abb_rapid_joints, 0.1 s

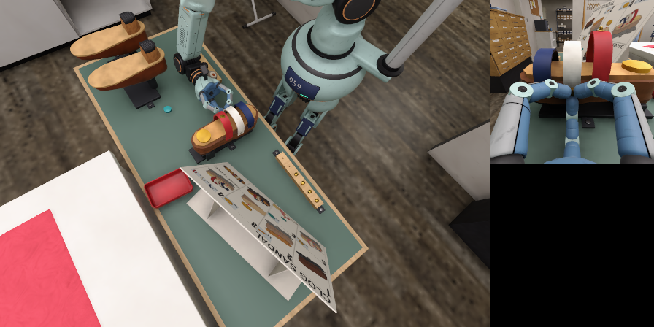R joints 44 71 91 61 100 -49, 397 -110 83, 24 97 0, 85 -21 -49, 7, tips 0 -11 132, 10 5 132, -10 6 132. Torso joints 315. Base. Camera 708 184 746, -31 -17 -94, -65 75 7
MoveAbsJ [43.9,71.2,90.8,61.4,100.2,-49.3], vmax, fine, tool0;
g_MoveTo 6.7;
Set_thumb [0.0,-10.8,132.3];
Set_index [10.0,5.4,132.3];
Set_middle [-10.5,5.8,132.4];
Set_torso [315.0];
Set_base [0.0,0.0,0.0];

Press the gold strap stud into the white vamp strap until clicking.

MoveAbsJ [42.0,70.5,92.9,63.0,98.9,-50.2], vmax, fine, tool0;
g_MoveTo 0.0;
Set_thumb [0.0,-4.3,128.1];
Set_index [0.4,0.7,126.0];
Set_middle [-0.3,0.7,125.6];
Set_base [-0.1,-0.4,0.0];
